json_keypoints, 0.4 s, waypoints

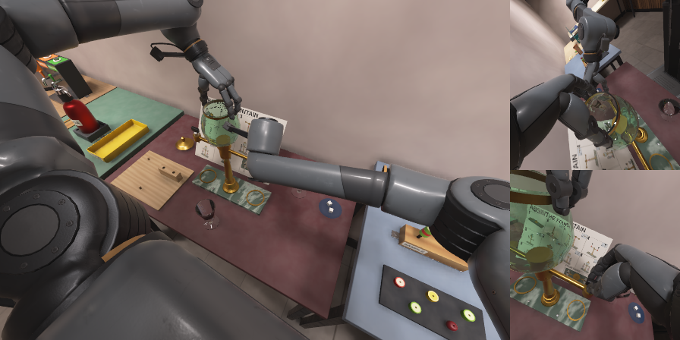R 504 283 305, -3 31 -95, 100 9 -1, 6, tips 17 34 124, 24 56 124, 6 57 125, -14 43 56. L 499 405 430, 0 0 -100, -5 100 0, 87, tips 17 8 123, 28 -98 125, 6 -94 125, -13 -40 66. Camera 114 41 780, 53 33 -78, 53 -85 0
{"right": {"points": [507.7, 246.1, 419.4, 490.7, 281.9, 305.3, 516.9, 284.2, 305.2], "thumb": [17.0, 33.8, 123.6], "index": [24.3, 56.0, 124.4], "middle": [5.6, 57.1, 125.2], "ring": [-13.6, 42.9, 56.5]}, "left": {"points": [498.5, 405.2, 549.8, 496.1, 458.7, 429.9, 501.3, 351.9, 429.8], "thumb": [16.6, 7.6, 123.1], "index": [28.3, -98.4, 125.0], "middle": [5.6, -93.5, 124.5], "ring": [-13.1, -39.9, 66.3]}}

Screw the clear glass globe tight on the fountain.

{"right": {"points": [508.4, 245.7, 419.2, 494.3, 281.9, 305.2, 514.2, 283.7, 305.1], "thumb": [20.5, 58.6, 113.7], "index": [23.3, 39.2, 116.6], "middle": [5.6, 48.9, 121.7], "ring": [-13.5, 43.0, 56.5]}, "left": {"points": [496.8, 404.1, 549.7, 521.2, 441.0, 429.7, 473.2, 366.8, 429.7], "thumb": [15.9, -14.4, 125.6], "index": [27.1, -88.9, 126.2], "middle": [5.6, -84.0, 123.5], "ring": [-13.1, -39.9, 63.3]}}
